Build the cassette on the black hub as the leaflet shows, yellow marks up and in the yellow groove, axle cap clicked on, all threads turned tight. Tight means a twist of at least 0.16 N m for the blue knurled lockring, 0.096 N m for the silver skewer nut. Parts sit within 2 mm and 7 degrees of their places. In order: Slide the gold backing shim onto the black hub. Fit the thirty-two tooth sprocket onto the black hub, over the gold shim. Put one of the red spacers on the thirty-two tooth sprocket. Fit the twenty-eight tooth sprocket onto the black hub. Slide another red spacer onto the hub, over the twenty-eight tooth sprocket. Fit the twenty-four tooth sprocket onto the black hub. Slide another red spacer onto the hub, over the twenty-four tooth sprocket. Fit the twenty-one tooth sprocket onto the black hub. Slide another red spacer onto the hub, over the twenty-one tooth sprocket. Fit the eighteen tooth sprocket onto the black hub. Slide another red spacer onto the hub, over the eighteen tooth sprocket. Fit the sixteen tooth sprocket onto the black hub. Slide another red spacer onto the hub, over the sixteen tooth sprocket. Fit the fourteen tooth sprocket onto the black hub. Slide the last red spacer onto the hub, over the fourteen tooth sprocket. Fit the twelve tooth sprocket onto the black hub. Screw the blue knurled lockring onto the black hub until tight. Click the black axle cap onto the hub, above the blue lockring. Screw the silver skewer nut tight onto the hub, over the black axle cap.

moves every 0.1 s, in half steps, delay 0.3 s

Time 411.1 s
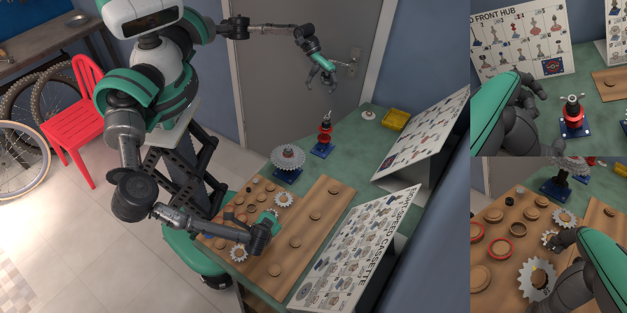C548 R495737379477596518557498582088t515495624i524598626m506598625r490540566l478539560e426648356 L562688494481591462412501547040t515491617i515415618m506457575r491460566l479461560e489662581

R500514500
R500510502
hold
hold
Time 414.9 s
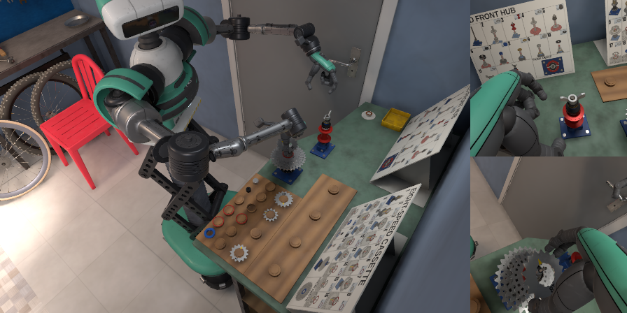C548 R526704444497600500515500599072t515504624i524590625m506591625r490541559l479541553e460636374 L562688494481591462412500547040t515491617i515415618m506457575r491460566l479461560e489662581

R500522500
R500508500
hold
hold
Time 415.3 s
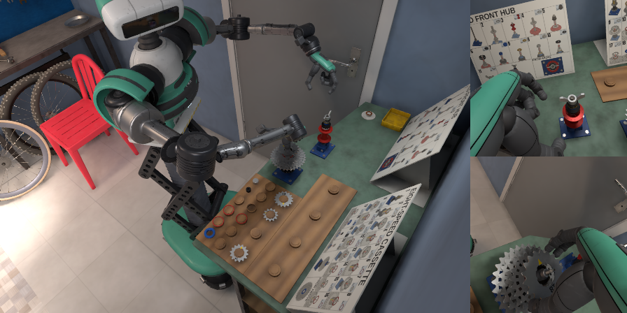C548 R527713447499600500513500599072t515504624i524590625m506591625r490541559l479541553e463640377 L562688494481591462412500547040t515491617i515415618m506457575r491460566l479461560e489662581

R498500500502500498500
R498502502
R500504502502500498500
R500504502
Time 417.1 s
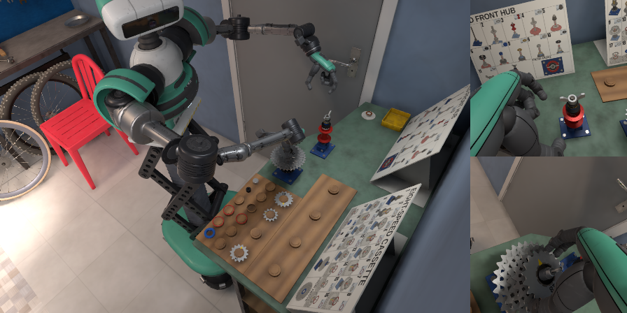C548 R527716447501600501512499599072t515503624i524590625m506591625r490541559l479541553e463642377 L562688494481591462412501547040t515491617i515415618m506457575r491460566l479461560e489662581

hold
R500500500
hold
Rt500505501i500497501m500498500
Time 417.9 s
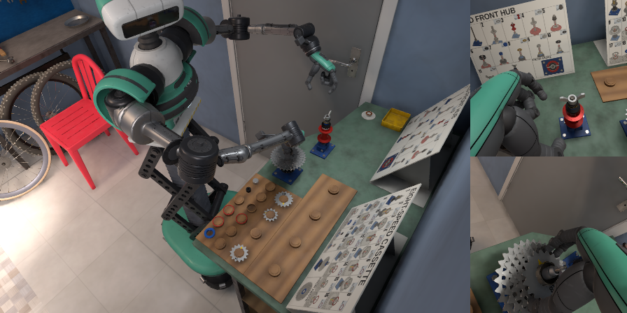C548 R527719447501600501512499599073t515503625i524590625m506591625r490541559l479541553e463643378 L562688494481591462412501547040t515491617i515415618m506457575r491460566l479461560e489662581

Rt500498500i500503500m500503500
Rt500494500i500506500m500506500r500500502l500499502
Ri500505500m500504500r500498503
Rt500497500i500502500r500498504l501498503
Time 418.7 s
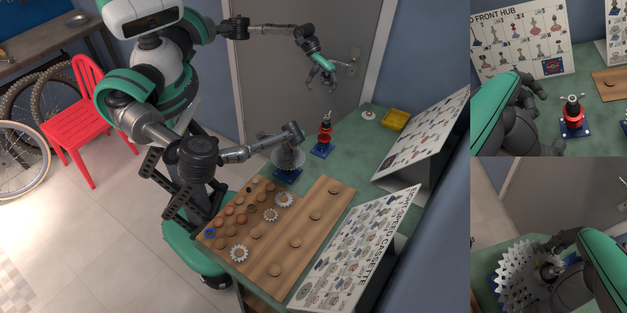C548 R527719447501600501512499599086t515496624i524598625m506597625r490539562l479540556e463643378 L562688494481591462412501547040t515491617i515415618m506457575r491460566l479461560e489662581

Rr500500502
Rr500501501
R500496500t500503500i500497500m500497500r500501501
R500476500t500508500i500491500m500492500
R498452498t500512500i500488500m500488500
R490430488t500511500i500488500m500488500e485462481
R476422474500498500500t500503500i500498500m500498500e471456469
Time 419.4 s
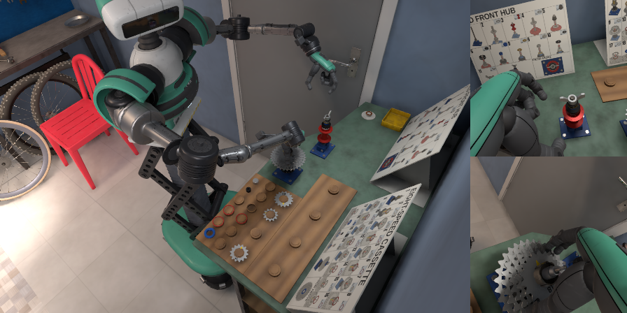C548 R527718447501600501512499599085t515497624i524596625m506597625r490540565l479539559e463643378 L562688494481591462412501547040t515491617i515415618m506457575r491460566l479461560e489662581

R457442452t501514499i499493500m500493499r500500498l500501499e449472453
R439474431502498502500t500503500i500498500m500497500r500500501l500500501e432486444
R429498417t500502500m500498500r500500501l500500501
R427512415m500500501
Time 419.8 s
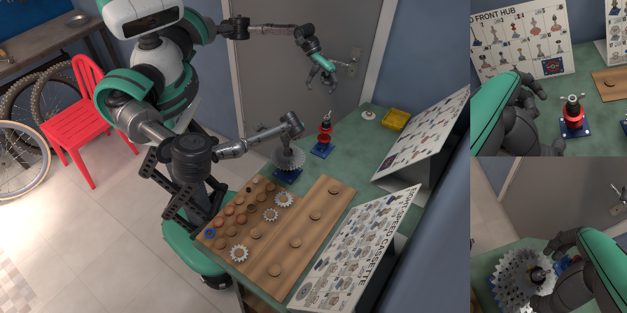C548 R525706445502600501512499599060t515509624i524584625m506584625r490540566l479539559e459636374 L562688494481591462412501547040t515491617i515415618m506457575r491460566l479461560e489662581

R428528419500498502500
R432536424m500499500
R434542424500498502500e422512471
R434544424e425510477
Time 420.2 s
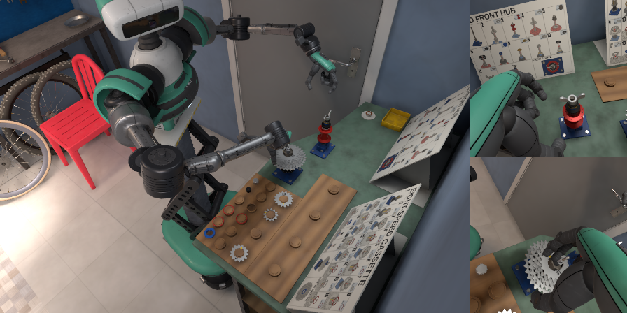C548 R511703430501600502511498599054t515513624i524581625m506582625r490540566l479539560e443635362 L562688494481591462412501547040t515491617i515415618m506457575r491460566l479461560e489662581

R434544424500498502500e424508481
R433548426
R439552431500498502500
R446558436
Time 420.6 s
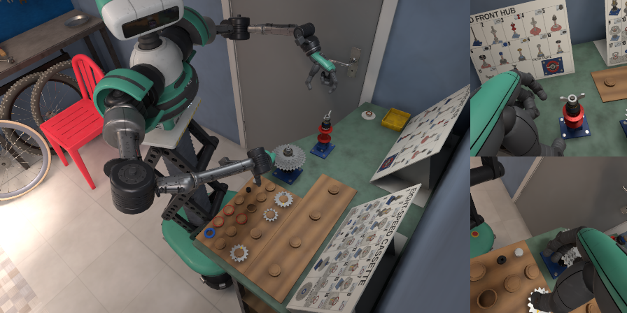C548 R499710416501600502510498599054t515512624i524581625m506581625r490540566l479539560e426638356 L562688494481591462412501547040t515491617i515415618m506457575r491460566l479461560e489662581

R459568453
R471574469500498502500
R487564484
R495546493
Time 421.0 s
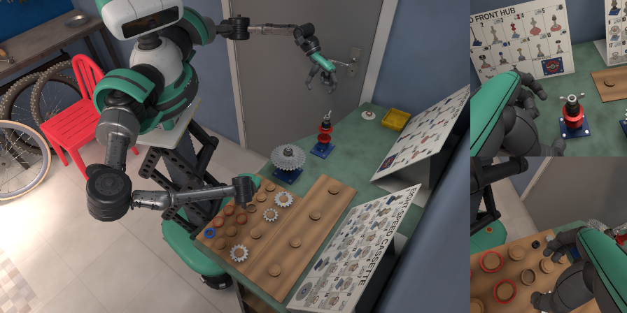C548 R485722400501600502509498600054t515512624i524581625m506581625r490540566l479539560e413641354 L562688494481591462412501547040t515491617i515415618m506457575r491460566l479461560e489662581

R500524500
hold
R500498500
hold
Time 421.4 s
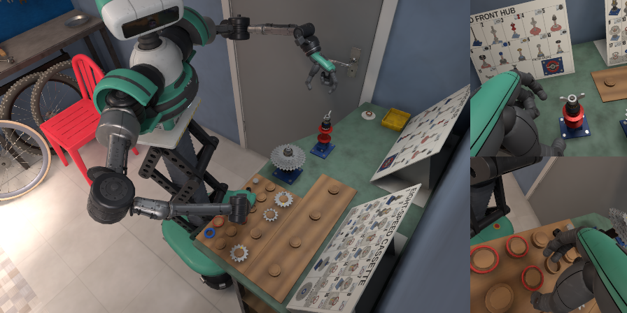C548 R481735395500600502509498600054t515512624i524581625m506581625r490540566l479539560e414644354 L562688494481591462412500547040t515491617i515415618m506457575r491460566l479461560e489662581

hold
hold
R498512500500500498500
R496526499
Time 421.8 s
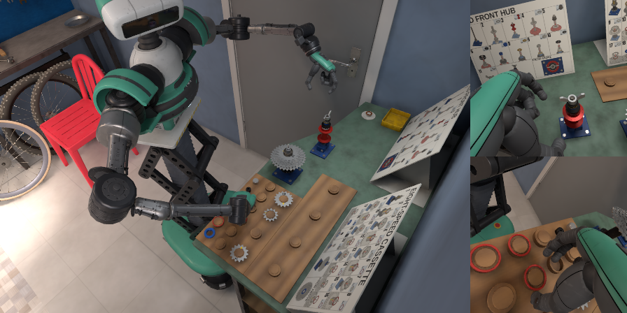C548 R480736395500600502509498600054t515512624i524581625m506581625r490540566l479539560e414644354 L562688494481591462412501547040t515491617i515415618m506457575r491460566l479461560e489662581

R496528499e510506502
R498522498e510504502
R500516500e510504502
R498514500e508502501
hold
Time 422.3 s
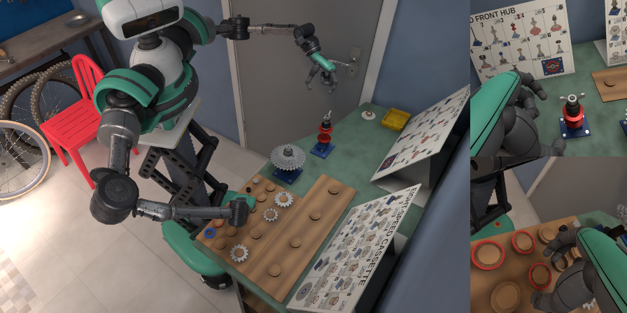C548 R480740395501600502508498600054t515512624i524581625m506581625r490540566l479539560e415646354 L562688494481591462412501547040t515491617i515415618m506457575r491460566l479461560e489662581

hold
hold
R500500502t500503500i500497500m500497500
Rt500508500i500492500m500492500
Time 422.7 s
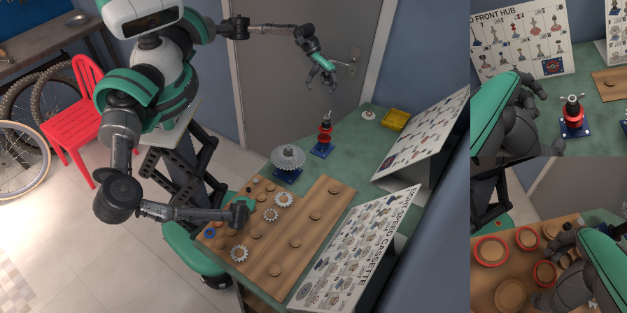C548 R480743395501600502509498600054t515512624i524581625m506581625r490540566l479539560e417646354 L562688494481591462412500547040t515491617i515415618m506457575r491460566l479461560e489662581

Rt500504500i500495500m500495500
R500500502t500505500r500500499l500500499
Rt500501500i500498500m500498500r499500500
R500500500t500504500i500495500m500495500
Rt500504500i500495500l501500500
Rt500501500i500496500m500499500
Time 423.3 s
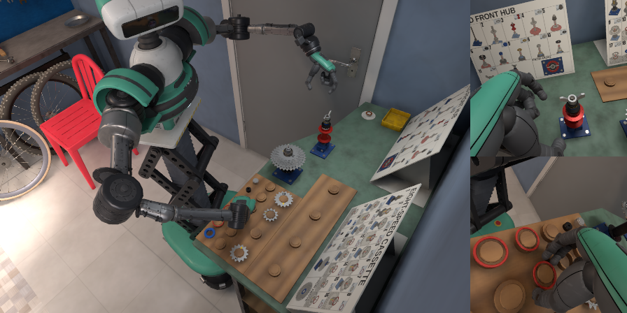C548 R480743395501600502509498600042t515518625i524576625m506575625r490540566l478539559e417646354 L562688494481591462412501547040t515491617i515415618m506457575r491460566l479461560e489662581

R500498500t500504499i500499499m500498499
R500492500t500509498i499498499m500496498r500500497l500500498
R500482500t501513497i499496499m500495498
R500466500t501511498l501500497
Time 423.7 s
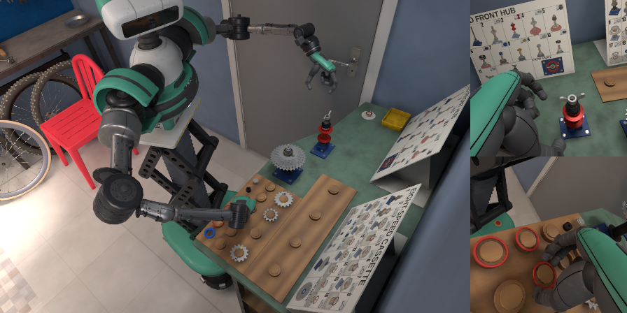C548 R480743395501600502509498600038t515519625i524572626m506573626r490540566l479539559e417646354 L562688494481591462412501547040t515491617i515415618m506457575r491460566l479461560e489662581

R500452500i500495499m500493498r500500497l501501497
R505430505t500506499i500496499m500495499
R512414512r500500497l500500498
R529416533t500508499m500495499r500501497l500500498
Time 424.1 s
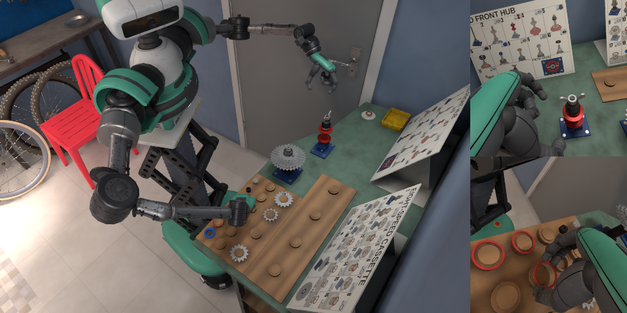C548 R480739395501600502509498600036t516522624i523572625m506573625r490540563l479539557e415645354 L562688494481591462412500547040t515491617i515415618m506457575r491460566l479461560e489662581

R546428552t500509499l500501498
R558442565t500508499r500501497l500501498e556484503
R563450571i499498500l500501498
R565454574r500501498
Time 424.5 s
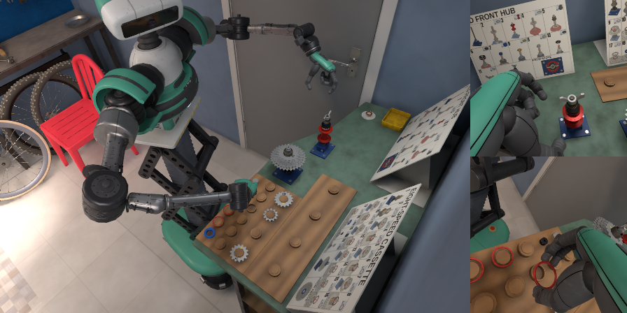C548 R484722400501600502509498600036t515521624i524571625m506572625r490540559l478540554e412641354 L562688494481591462412501547040t515491617i515415618m506457575r491460566l479461560e489662581

R565454574l500501499
R565456574
R565458574t499508499i500497500r500502499e576482529
R566464576e577482535
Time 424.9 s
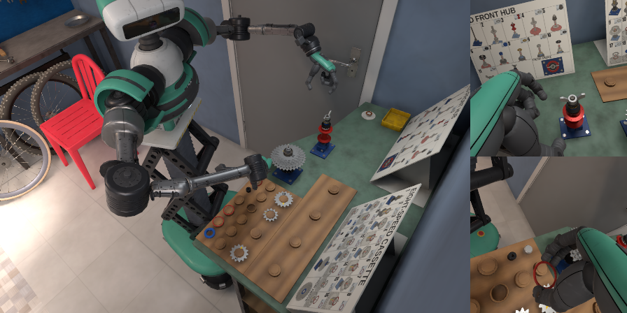C548 R497711414500600502508498600036t515521624i523572625m506572625r490541557l478541552e425639355 L563688494481591462412501547040t515491617i515415618m506457575r491460566l479461560e489663581

R568472576e582482544
R568486578t500510498i500496499m500494499e581496550
R566494576t501511498i500495499e574500553
R556506566m500494498e564510551
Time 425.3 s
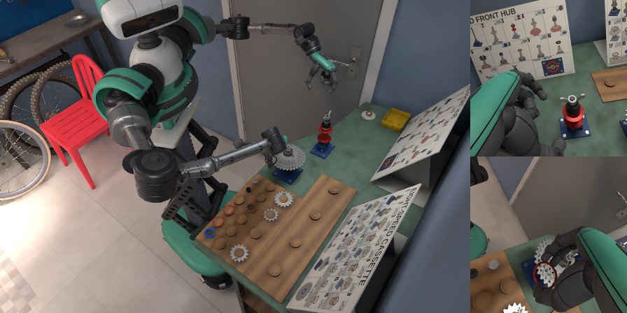C548 R511703429500600502508498600036t515521624i524571625m506572625r490543556l478542551e442635361 L562688494481591462412501547040t515491617i515415618m506457575r491460566l479461560e489661581

R542522550498500498500i499496499e548514542
R525536531e530520529
R514544514e517522519
R507544505t500510498e507522509
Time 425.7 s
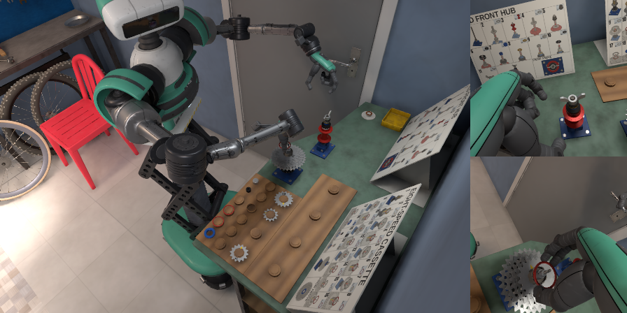C548 R524703444500600502508498600035t515521624i524571625m506572625r490543556l478542551e458635372 L563688494481591462412501547040t515491617i515415618m506457575r491460566l479461560e489662581

R500540502t500507499i500498500m500496499e503520505
R500524500e502512502
hold
hold
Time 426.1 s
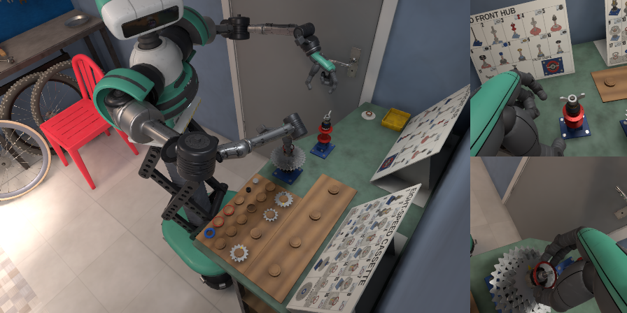C548 R527712447500600501508499600036t515521624i524571625m506572625r490543556l478542551e463640377 L562688494481591462412501547040t515491617i515415618m506457575r491460566l479461560e489662581

hold
hold
hold
R498500500502500502500
R496502499501500504500
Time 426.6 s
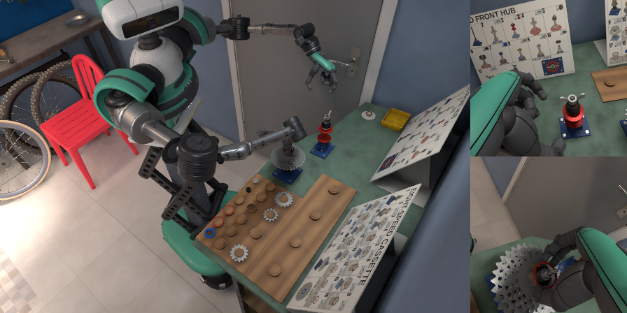C548 R527714447501600501508499600036t515521624i524571625m506573625r490543556l478542551e463641378 L562688494481591462412501547040t515491617i515415618m506457575r491460566l479461560e489662581

R496504497
R498506500
R500504500
R502504502
hold
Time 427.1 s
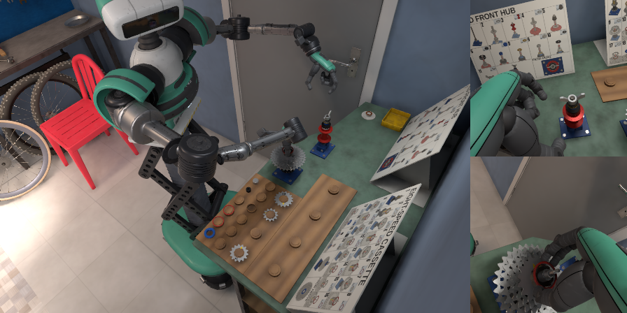C548 R526714447499600502508498600036t515521624i524571625m506573625r490543556l478542551e463642378 L562688494481591462412500547040t515491617i515415618m506457575r491460566l479461560e489662581

R502502500
R500504500
R498506500
hold
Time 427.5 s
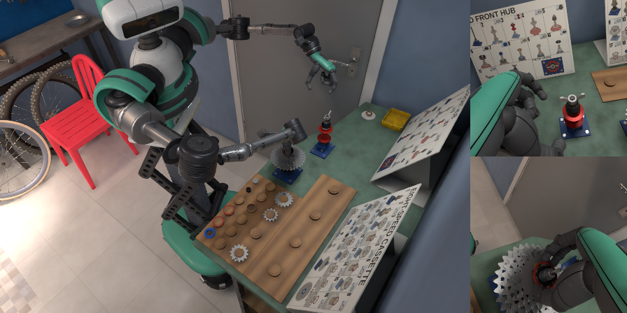C548 R526715447499600502508498600036t515521624i524571625m506573625r490543556l478542551e463642378 L562688494481591462412501547040t515491617i515415618m506457575r491460566l479461560e489662581

R500500500
hold
hold
R500502500
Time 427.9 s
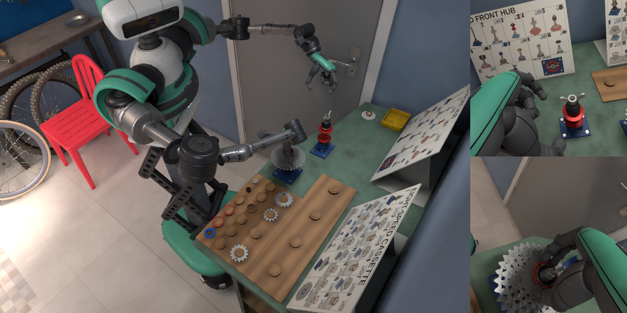C548 R526716447499600502508498600036t515521624i524571625m506573625r490543556l478542551e463643378 L562688494481591462412501547040t515491617i515415618m506457575r491460566l479461560e489662581

R500504500
R500504500
hold
hold
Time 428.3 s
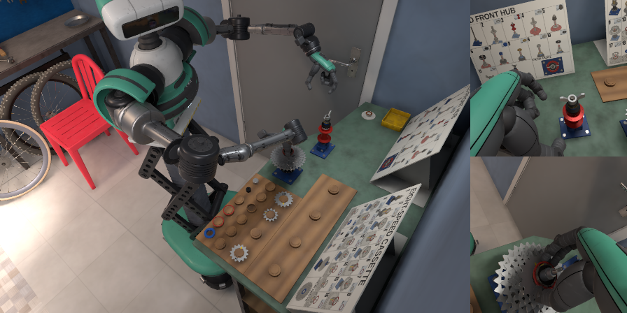C548 R527717447499600502508498600036t515521624i524571625m506573625r490543556l478542551e463643378 L562688494481591462412501547040t515491617i515415618m506457575r491460566l479461560e489662581

hold
Rt500504500i500498500m500498500
Rt499500500i500499500m500499500
Rt500499500i500501500m500501500
Rt500499500i500502500m500502500
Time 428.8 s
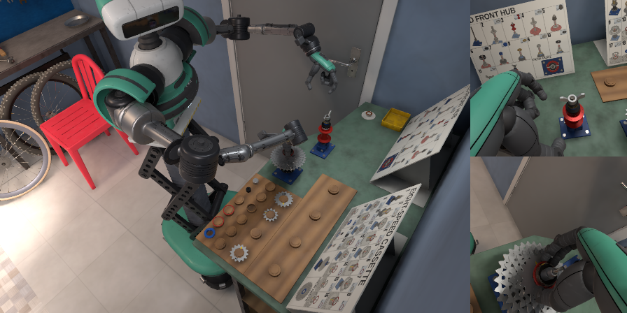C548 R527717447499600502508498600036t515521624i524571625m506573625r490543556l478542551e463643378 L562688494481591462412501547040t515491617i515415618m506457575r491460566l479461560e489662581

Rt500498500i500503500m500503500
Rt500497500i500503500m500503500
Rt500495500i500506500m500504500r500498503l501498502
Rr500497504l500499503
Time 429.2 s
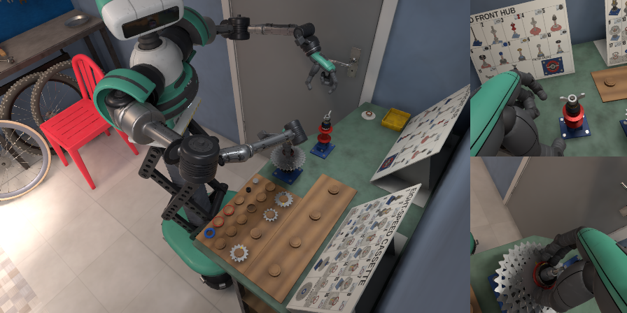C548 R527717447499600502508498600040t515519625i524573626m506575626r490543556l478542551e463643378 L562688494481591462412501547040t515491617i515415618m506457575r491460566l479461560e489662581

Rr500498507l501498506
hold
Rr500500504l500500503
Rr500500502l500500502
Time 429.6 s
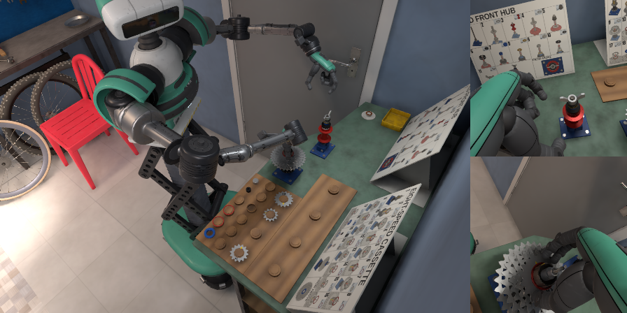C548 R527717447499600502508498600049t514515625i524578626m506579626r490541559l478540554e463643378 L562688494481591462412501547040t515491617i515415618m506457575r491460566l479461560e489662581

Rr500500502l500500502
Rr500500502
hold
R500488500t501495500i499505500m500506500
R500468500t501490500i499511500m500511500
R497444491t500486500i500514500m500514500
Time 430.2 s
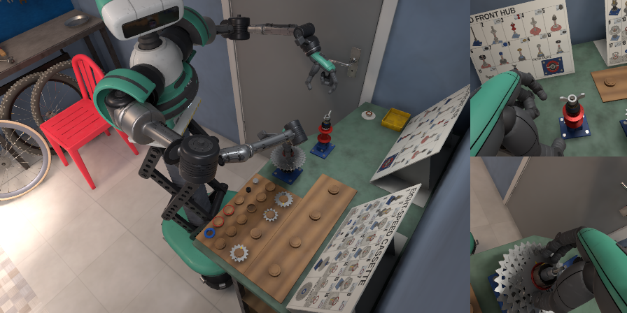C548 R527717447499600502508498600050t514514625i524579626m506579626r490540566l478539559e463643378 L562688494481591462412501547040t515491617i515415618m506457575r491460566l479461560e489662581

R495426479e481460479
R490434454e469462468
R484460424e458480460
R479494407e450498457
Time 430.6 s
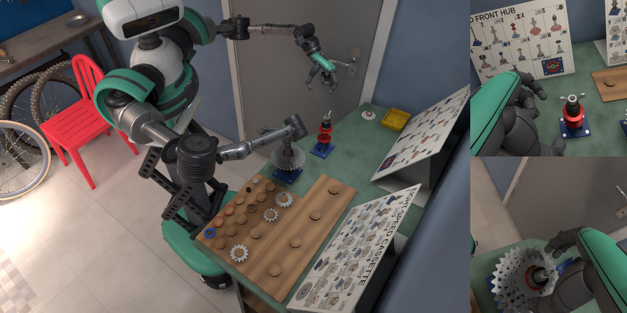C548 R526709446499600502508498600073t515503625i524591626m506591626r490540566l478539559e462641377 L562688494481591462412500547040t515491617i515415618m506457575r491460566l479461560e489662581

R478520403500500500500
R480544412
R484566426
R487580443
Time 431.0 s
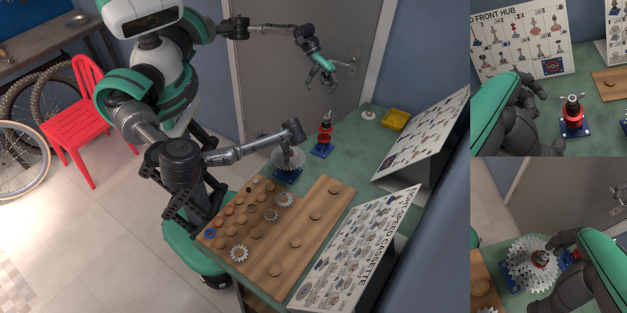C548 R523703431500600502508498600080t515499625i524594626m506594626r490540566l478539559e454636369 L562688494481591462412501547040t515491617i515415618m506457575r491460566l479461560e489662581

R491588458498500500500e494532499
R495588471e505532507
R495584481e507534509
R496570489e505532509
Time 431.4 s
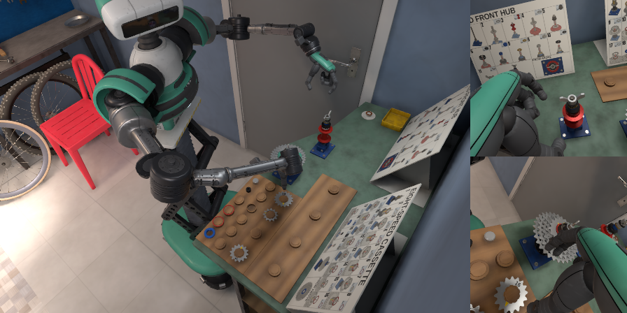C548 R520717416500600502508498600080t515499625i524594626m506594626r490540566l478539559e448642365 L562688494481591462412501547040t515491617i515415618m506457575r491460566l479461560e489662581

R499554496e505526509
R500532500e505516507
hold
hold
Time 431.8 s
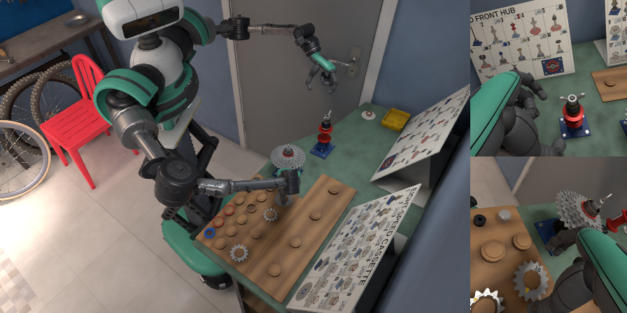C548 R519733413500600502509498600080t515499625i524594626m506594626r490540566l478539559e449649367 L562688494481591462412500547040t515491617i515415618m506457575r491460566l479461560e489662581

R500500500
R500500500
R500508500
R500518500502500498500
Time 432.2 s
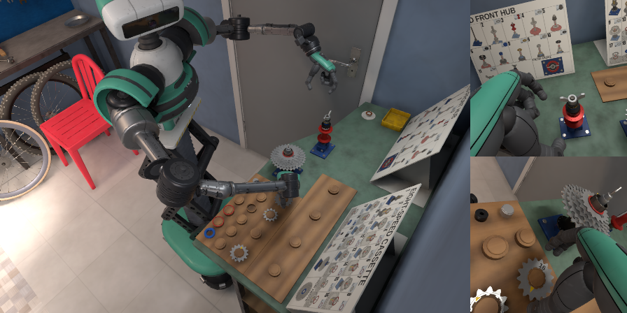C548 R519736413500600501509499600080t515499625i524594626m506594626r490540566l478539559e449651367 L562688494481591462412501547040t515491617i515415618m506457575r491460566l479461560e489662581

R500526500
R500526500502500498500
R500520498
R498516500
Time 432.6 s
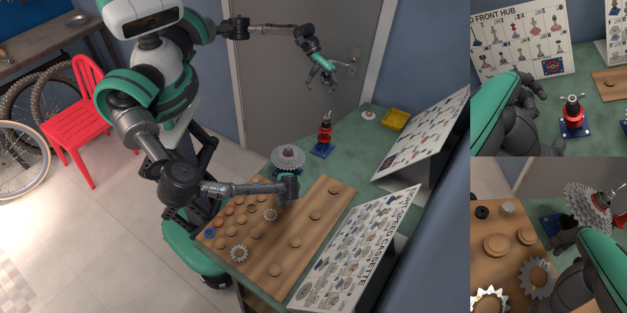C548 R519739413500600502509498600080t515499625i524594626m506594626r490540566l478539559e450652368 L562688494481591462412501547040t515491617i515415618m506457575r491460566l479461560e489662581

R500510500
hold
hold
hold
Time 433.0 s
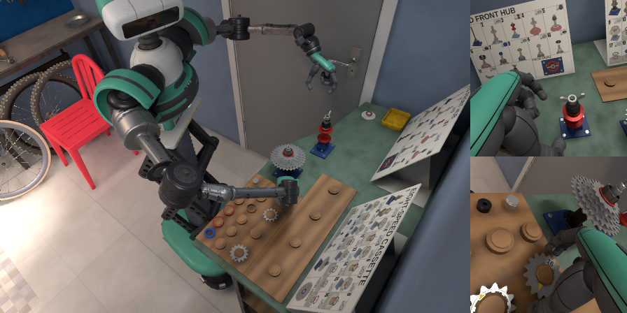C548 R519743413501600503509497600080t515499625i524594626m506594626r490540566l478539559e450655369 L562688494481591462412501547040t515491617i515415618m506457575r491460566l479461560e489662581

R500500500t500504500i500496500m500495500
R500502498t500510500i500490500
hold
Rt500503500i500497500m500495500
Rt500498500i500501500m500499500
Rt501503500i499499500m500498500r500500499
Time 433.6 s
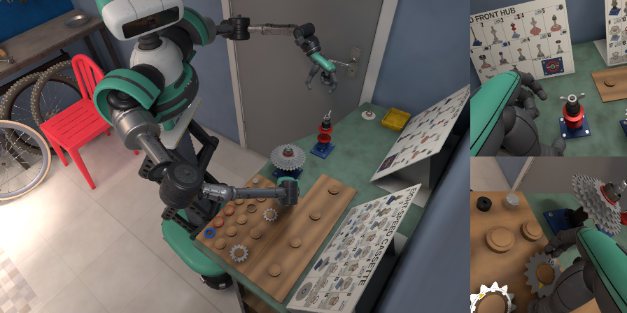C548 R519743412501600503509497600072t515503625i524589626m506590626r490540566l478539559e450656369 L562688494481591462412501547040t515491617i515415618m506457575r491460566l479461560e489662581

Rt501506500i499497500r500500497l501500497
hold
R500498500i500496500m500497499r500500497
R500492500t500505500m500496499r500500497l500500498
